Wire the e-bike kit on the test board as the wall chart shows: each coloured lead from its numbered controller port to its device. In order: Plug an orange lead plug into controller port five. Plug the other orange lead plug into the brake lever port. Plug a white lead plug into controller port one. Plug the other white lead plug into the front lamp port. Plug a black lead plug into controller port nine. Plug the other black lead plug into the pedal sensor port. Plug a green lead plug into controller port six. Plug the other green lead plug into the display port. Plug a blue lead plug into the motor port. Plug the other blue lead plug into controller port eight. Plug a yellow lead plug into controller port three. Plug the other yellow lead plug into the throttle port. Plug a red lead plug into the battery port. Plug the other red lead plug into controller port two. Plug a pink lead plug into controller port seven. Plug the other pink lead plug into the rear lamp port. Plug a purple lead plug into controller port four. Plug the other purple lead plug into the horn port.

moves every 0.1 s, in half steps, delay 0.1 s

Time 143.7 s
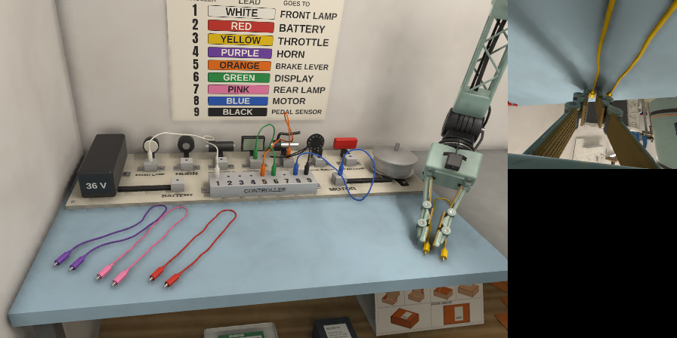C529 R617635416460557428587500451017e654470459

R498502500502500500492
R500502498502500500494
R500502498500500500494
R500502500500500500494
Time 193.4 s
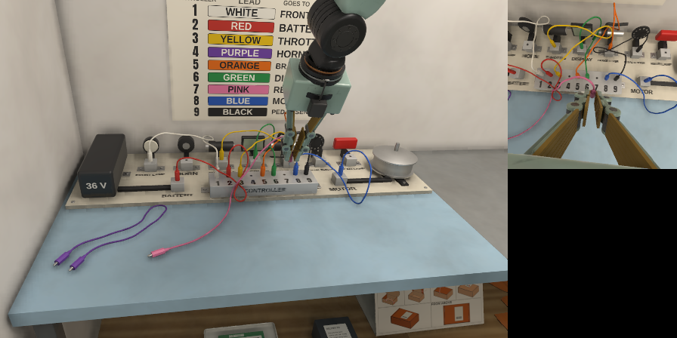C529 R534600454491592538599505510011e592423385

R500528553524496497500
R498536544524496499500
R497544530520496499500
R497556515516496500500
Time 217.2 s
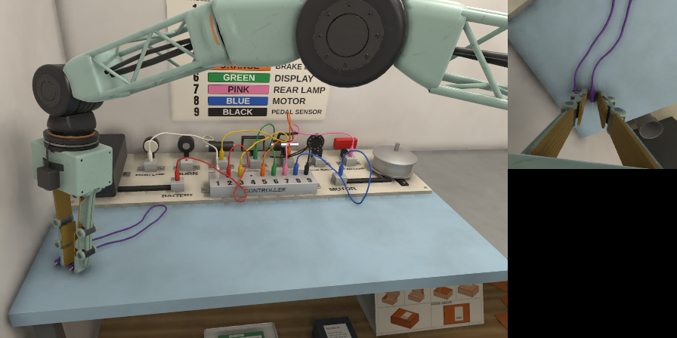C529 R421635388492598484589500455016e534516365

hold
hold
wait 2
R500490500500498500500
R502480500500492500500
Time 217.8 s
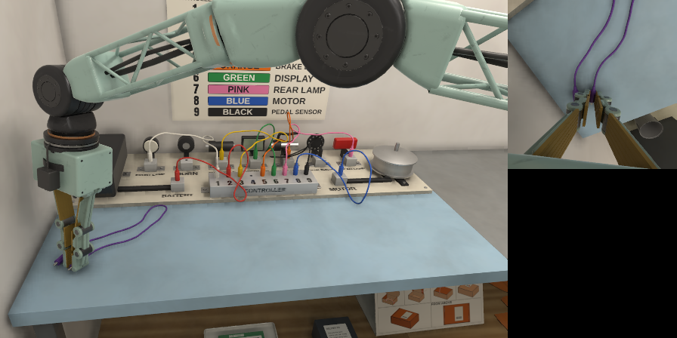C529 R421635388492598484589500455011e534516365

R511472502500482500500
R523472503500472498500
R537476502500464498500
R550484503500462498500
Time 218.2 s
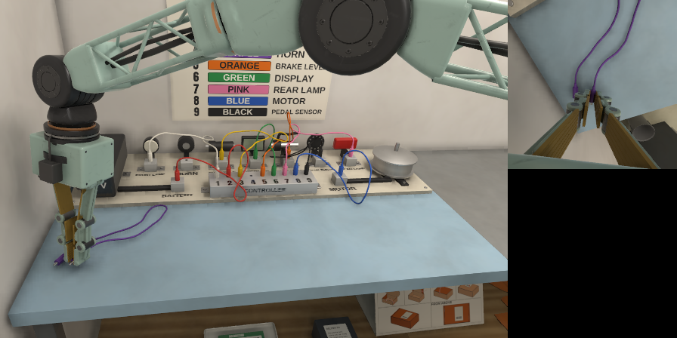C529 R424630388494598483595501469011e535508366

R558490503500462498500
R563494504500462498500
R563496504501460496500
R564498504501460496500
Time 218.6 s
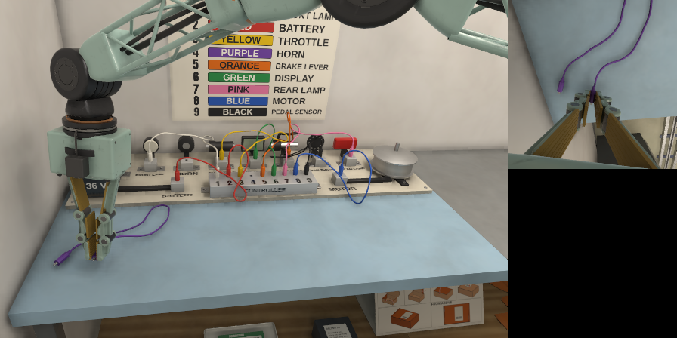C529 R436628389498598482600502496011e539494367

R564500502501460496500
R564500502499460496500
R564498502499460496500
R564498504501462496500
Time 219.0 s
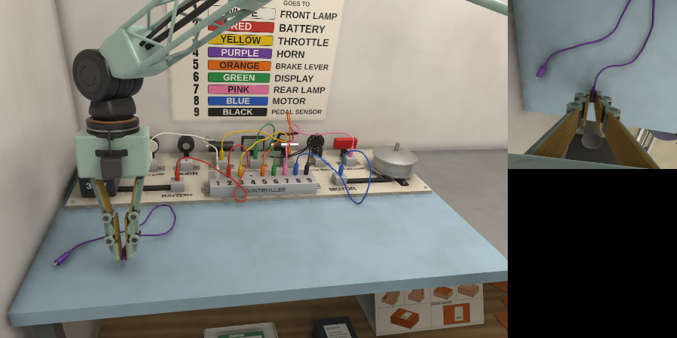C529 R449628389503599483597501525011e542484368

R564498504501462496500
R564500504501460496500
R564500502499460496500
R564500502500460498500
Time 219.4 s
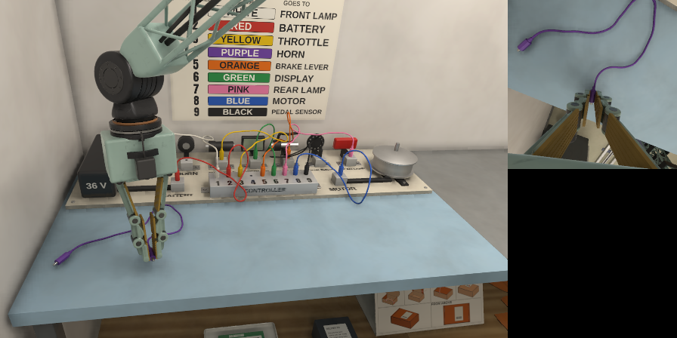C529 R462628390508599485586501551011e546475368

R564500504501462498500
R564498504501462496500
R564498504501460496500
R562500502501460496500
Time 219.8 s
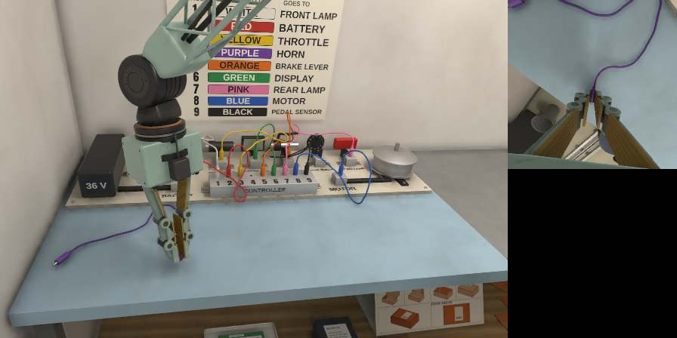C529 R474628390511599487572501570011e549468368

R560502503501462498500
R556502502501462498500
R552504502499460496500
R548506501501460496500
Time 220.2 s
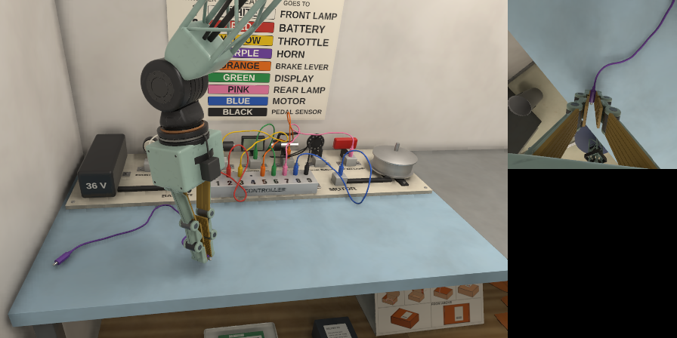C529 R488628391514599492546501589011e553460367

R541510501501462498500
R533514499501462498500
R522522499500462498500
R510524500500466498500
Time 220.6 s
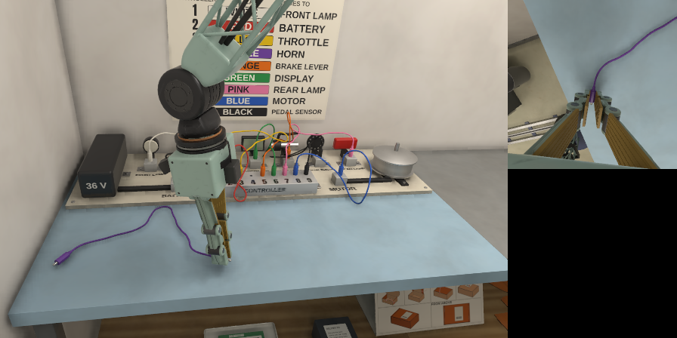C529 R495631391516599496519500598011e553458366

R506520501502480500500
R502516500
hold
R498502500500500500500
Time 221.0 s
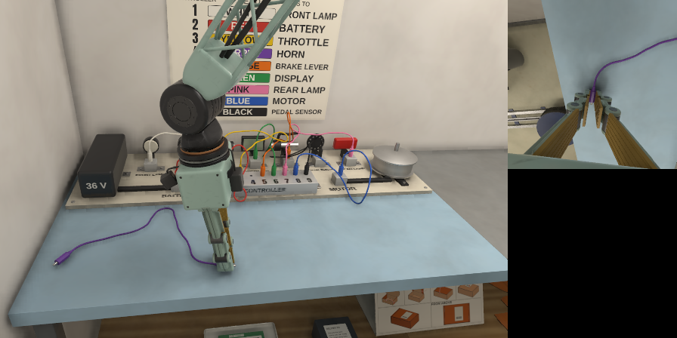C529 R497635391517598499507500600011e552460365

hold
hold
R500502500500500500515
R500500500
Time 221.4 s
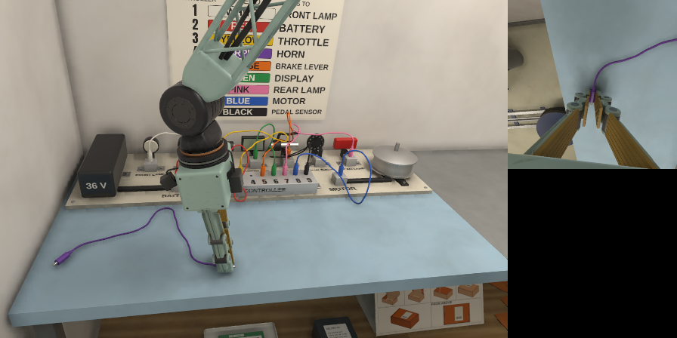C529 R496635391517598499507500600011e552460365

hold
hold
hold
hold
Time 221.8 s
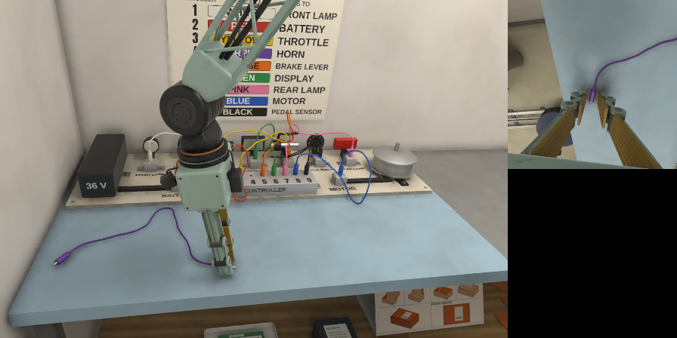C529 R496635391517598499507500600027e552460365

hold
R500496500
R500488500500500498500
R498476500499500488500
R494468499498500474500
R492468500498500464500
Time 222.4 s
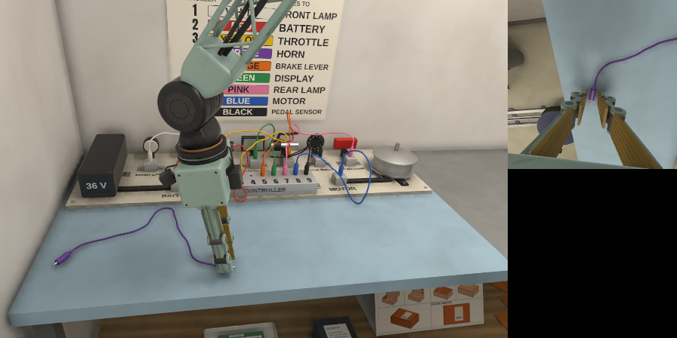C529 R496631391522598498507500600027e550462364

R492472500496500458500
R494478499498500455500
R494488499498500455500
R496494501498500457500
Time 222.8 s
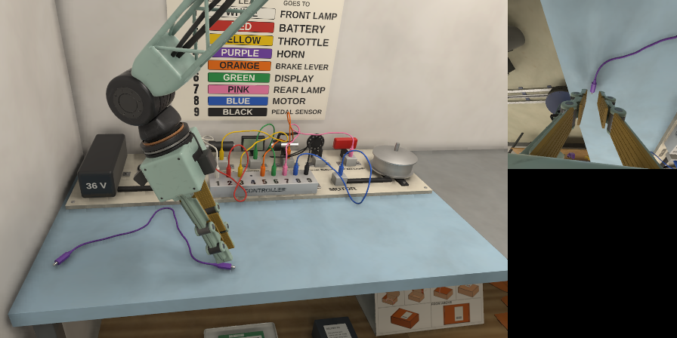C529 R494625391547588496507500600027e541482363

R496498501497500462500
R498502499499500467500
R500504498500500475500
hold
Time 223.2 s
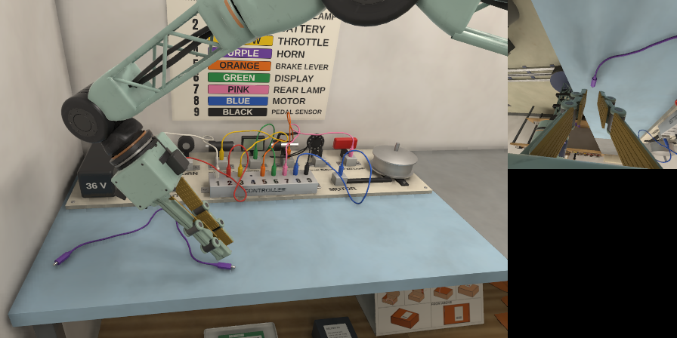C529 R493624391566575495508500600027e535505363

hold
hold
R502502500500498498500
hold
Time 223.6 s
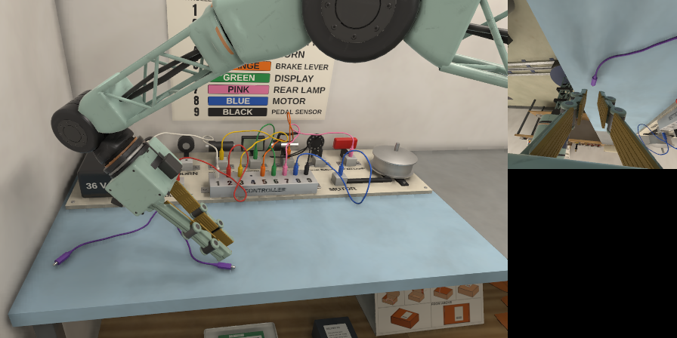C529 R493625391569572495508500600027e535508363

R500500500
R498502500
R496516501500502498500
R492530502500506498500
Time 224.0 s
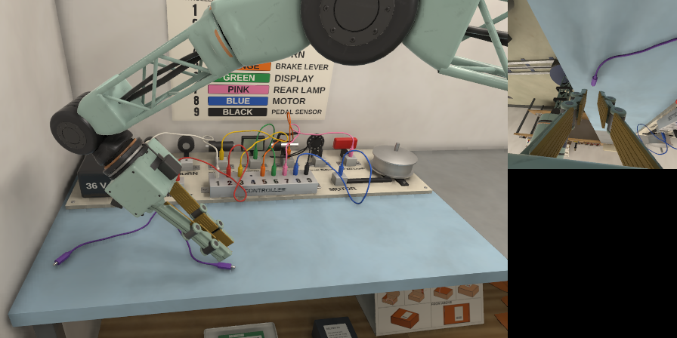C529 R494625391569572495507500600027e534509363

R492542502500506498500
R494542501500506498500
R496532501500504498500
R498522500
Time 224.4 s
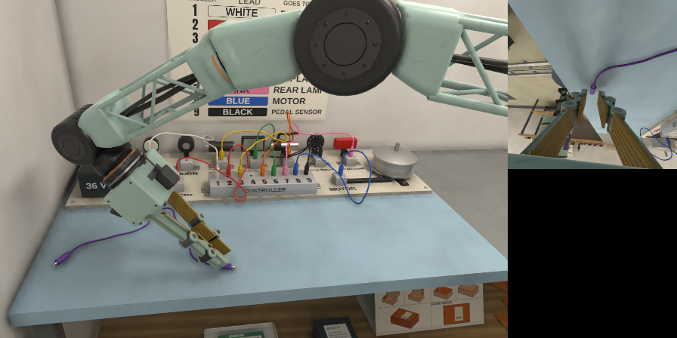C529 R492633391570571492511500599027e533522365

R500508500
hold
hold
R498504500500500502490
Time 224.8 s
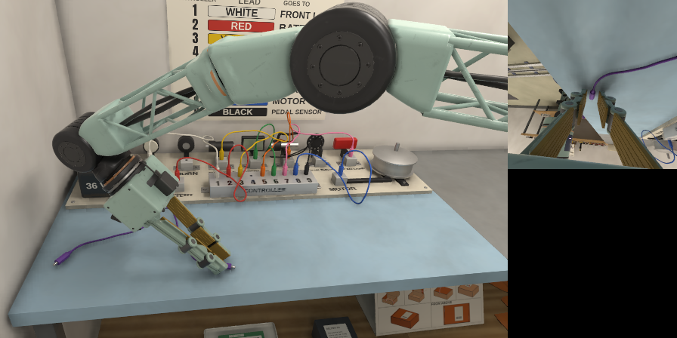C529 R492634391571570492512500599027e533524365

R498504500500500500490
R498504500500500500490
hold
R502502500500500502483
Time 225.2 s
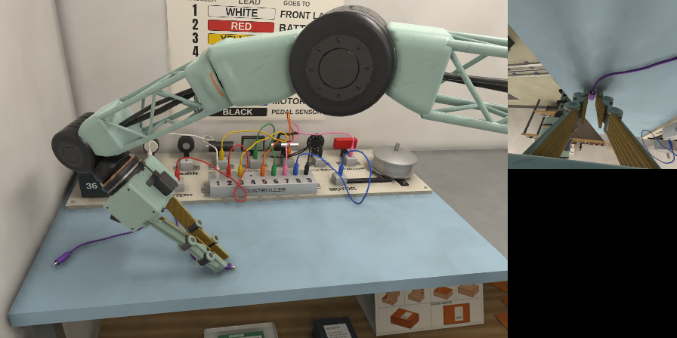C529 R491634391571570492512500599017e533525365

hold
hold
hold
hold
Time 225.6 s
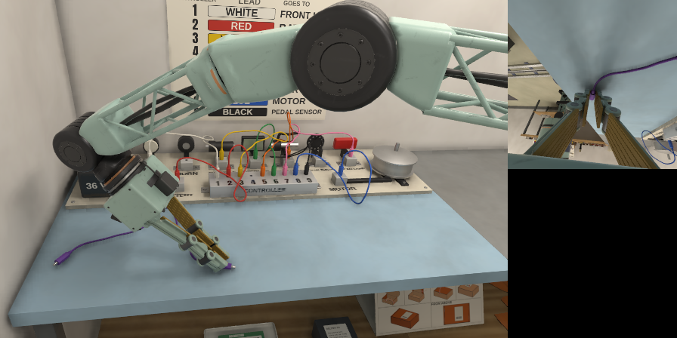C529 R492634391570571492512500599012e533523365

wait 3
R500490500
R500476500503502503500
R500460500510508510500
R502450500516514517500
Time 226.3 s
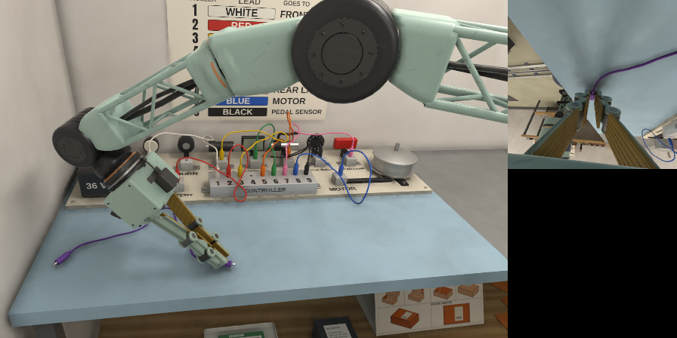C529 R492631391569572492514497599011e534516365

R502442501519518522500
R505436505520518526500
R507436515521518528500
R511436528523520528500
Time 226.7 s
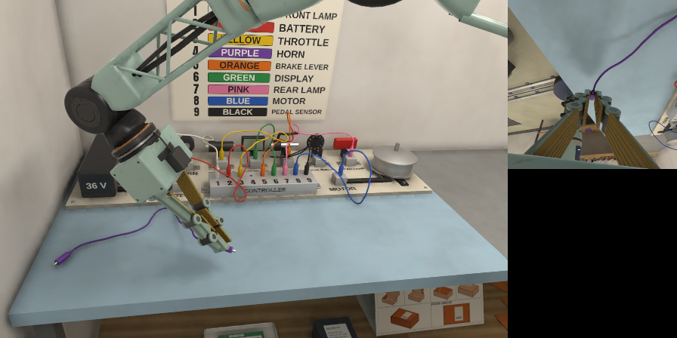C529 R493619392556583496527486595011e540485363

R514442542523522528500
R516452552522522526500
R520462561522520526500
R522470567524520525500
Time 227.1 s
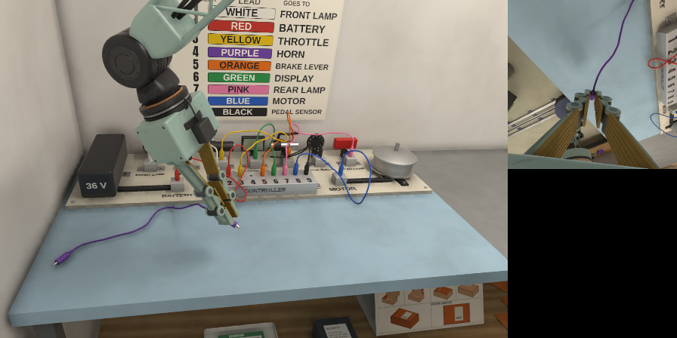C529 R497609403539592503545478586011e552461366

R524476568524520525500
R522480569524520525500
R522482569526520525500
R522480571526520525500
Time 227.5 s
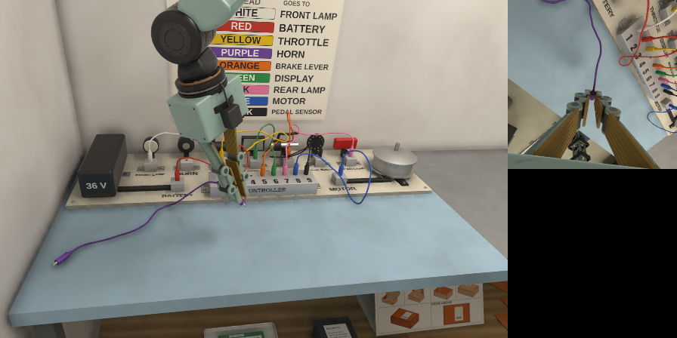C529 R501606415526596512560474576011e560449368

R522482571526520525500
R522482571526520525500
R522484571526520525500
R520484569526520525500
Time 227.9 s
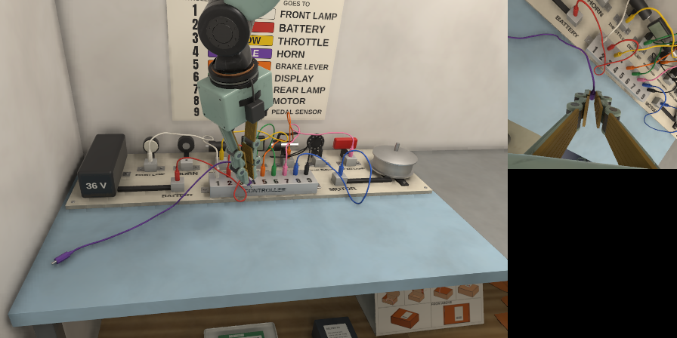C529 R507601431510595528577475559011e571436371

R518490570526520525500
R516494570526520523500
R514496569526518523500
R507500566525518521500
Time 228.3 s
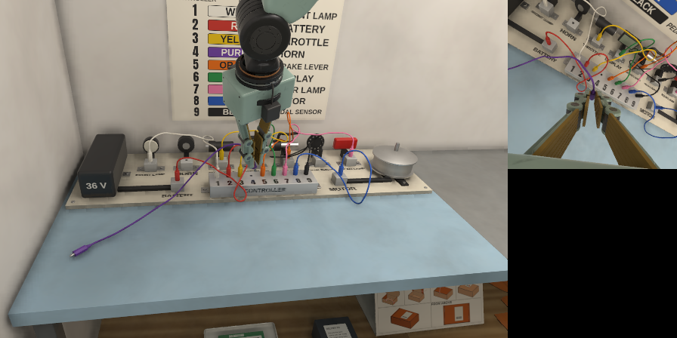C529 R510600444500591540587479545011e575432373

R504504563523518521500
R499510558523516519500
R498516552523516519500
R496522546523516519500
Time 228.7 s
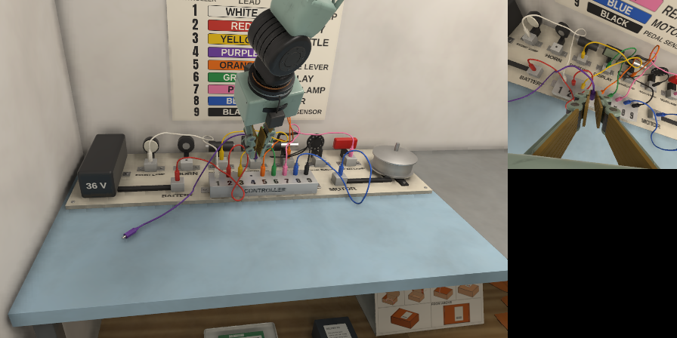C529 R511602457493583555595488530011e576434377

R496528538523516519500
R497534530523516519500
R496544519520514516500
R496552509517510512500
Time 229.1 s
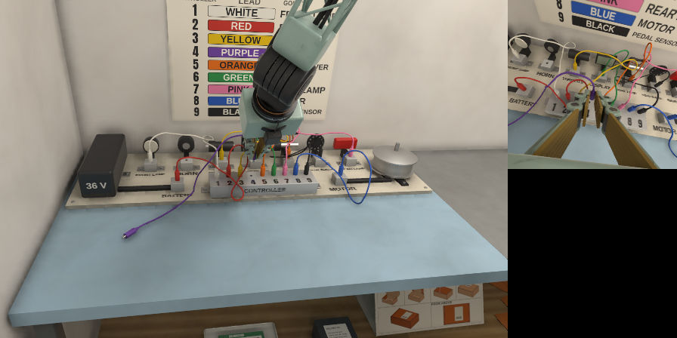C529 R511607463490575565598497519011e572440379

R497548503512506507500
R496536501
R498518500
hold
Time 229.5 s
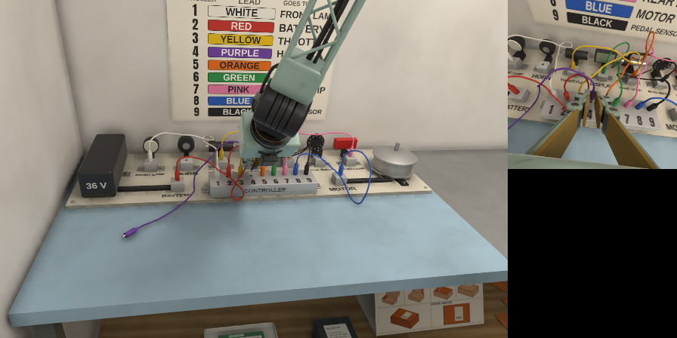C529 R511616463489571570599500515011e565450380

hold
hold
R500506502
R499512502
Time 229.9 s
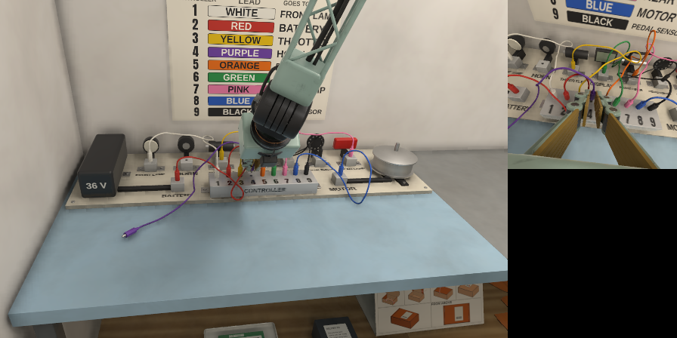C529 R511616463489571570599500516011e565450380

R499516502502500501500
R500514500
R500514498
R500518498
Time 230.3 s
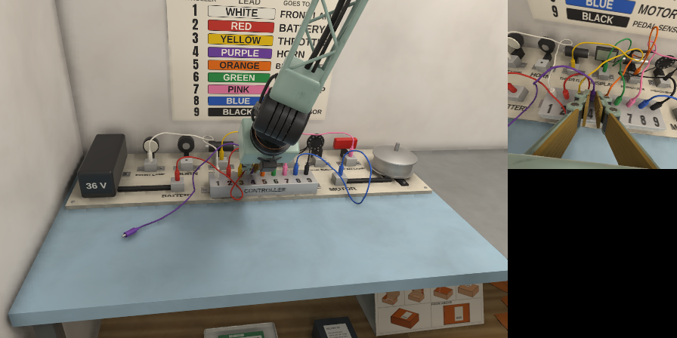C529 R511619464489570571599500516011e563453381

R500522500
R500524500
R500522500
R500516500
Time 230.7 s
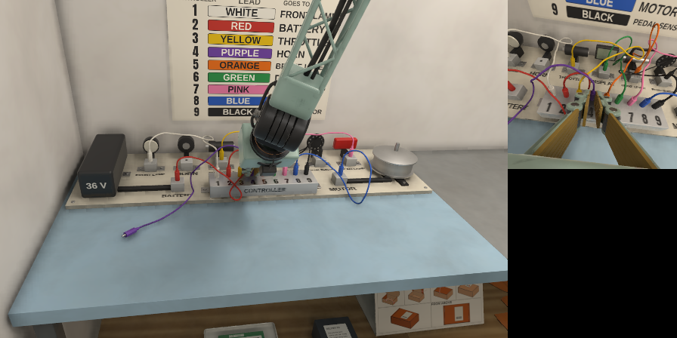C529 R511621464489569572599500515011e562455381

R500504500
R500498500
hold
R500498500
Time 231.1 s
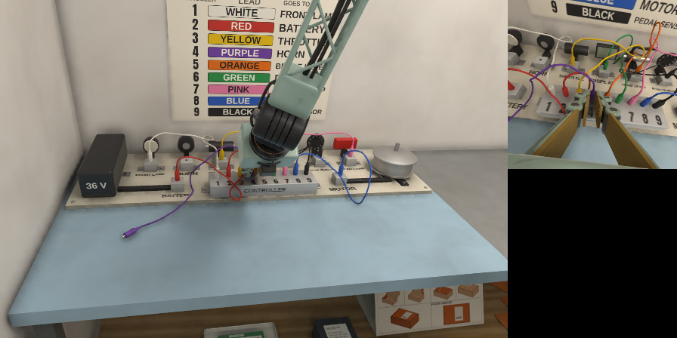C529 R511621464489570570599500515011e562454381

hold
hold
R500498500500500498510
R500500500500498502509
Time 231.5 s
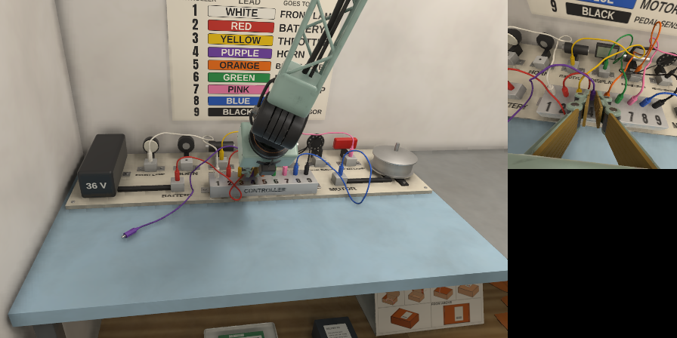C529 R510621464490571570599499515011e562454381

hold
hold
hold
hold
hold
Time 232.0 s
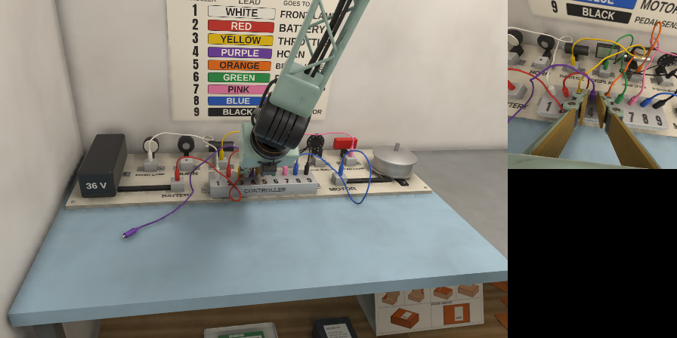C529 R511621464488570570599500516021e563454381

R502492491
R502482481500500500506
R501466467492504502500
R496460458484508502500
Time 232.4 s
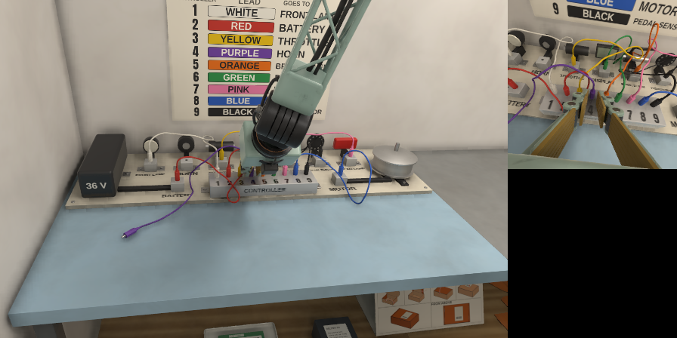C529 R511619461488570570599501516021e563452380

R488460456476510503500
R474470459470510505500
R463480465468510505500
R460486470471510507500
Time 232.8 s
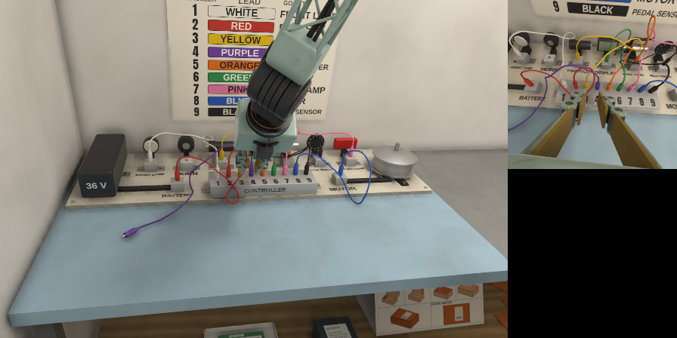C529 R507611452490582557600506508027e569441375

R458492471473508506500
R459494475475508506500
R458496477475508506500
R456498477475508506500
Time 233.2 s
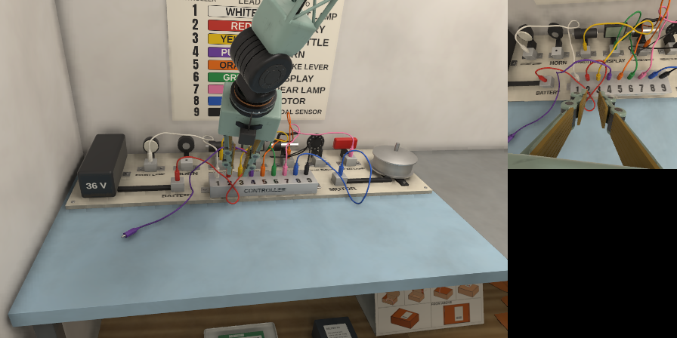C529 R499610446491590543599511500027e570440376

R456500477475506506500
R454500478473506508500
R454500478473508508500
R449500477471508509500
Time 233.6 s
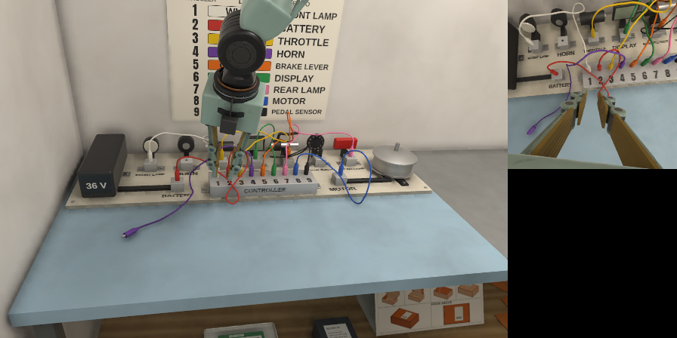C529 R491610442490595530599513493027e569442378

R444500470467510510500
R437502469465510510500
R433504466461512511500
R430502465460512511500
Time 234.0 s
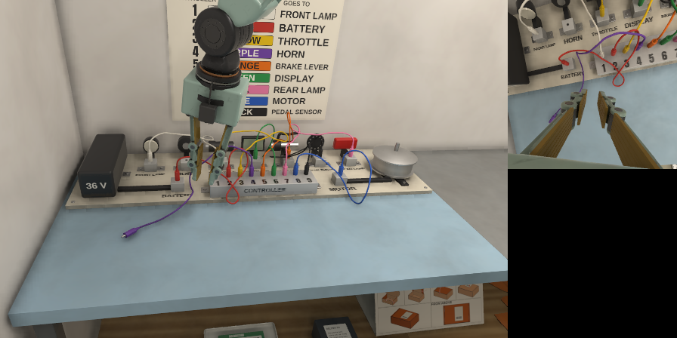C529 R479610437487599512597515482027e568447382

R430500465460512513500
R430502465460512513500
R430504465460512513500
R430504465460512513500
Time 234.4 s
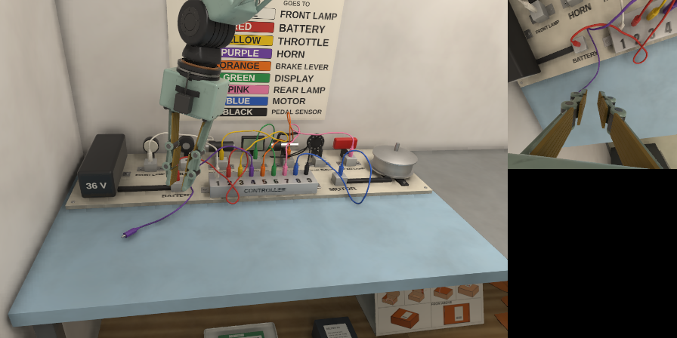C529 R466610429482598488594514469027e564458388

R432504464460512513500
R435506466460514513500
R437512469460514515500
R442518470458514516500
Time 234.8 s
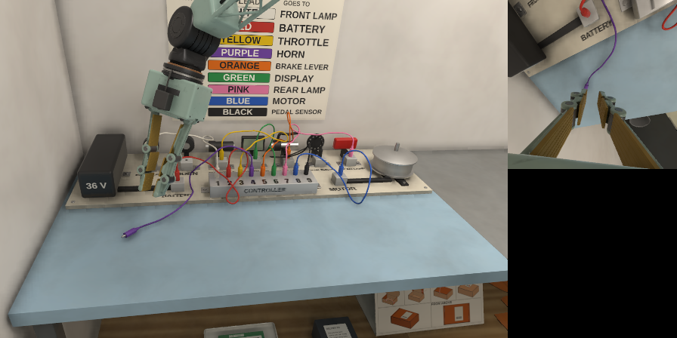C529 R452611422474591467590510457027e560473395

R449528475458514516500
R461536482460514513500
R477542491462512513500
R491542498466512514500
